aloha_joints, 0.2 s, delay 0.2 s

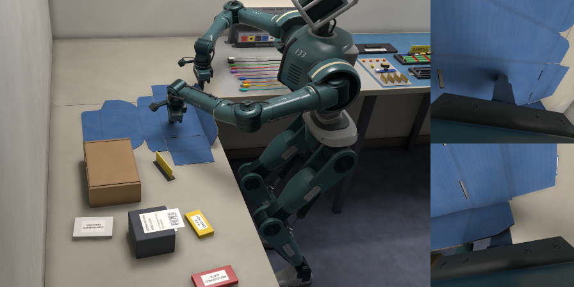R joints 83 57 -95 115 -98 82 -124, 402 -233 20, 0 0 -100, 6 -100 0, 0. L joints 77 13 -87 66 94 -64 52, 546 -38 15, 3 -44 -90, 4 -90 44, 0. Torso joints 341. Base. Camera 777 1595 1105, -20 -79 -58, -98 19 8
[1.351, 0.229, -1.524, 1.158, 1.647, -1.113, 0.900, 0.00, 1.454, 0.993, -1.665, 2.007, -1.709, 1.422, -2.172, 0.00, 0.341, 0.000, 0.000, 0.000]

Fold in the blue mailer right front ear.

[1.318, 0.203, -1.543, 1.110, 1.636, -1.101, 0.876, 0.00, 1.450, 0.894, -1.645, 1.796, -1.676, 1.424, -2.287, 0.00, 0.340, 0.000, 0.000, 0.000]
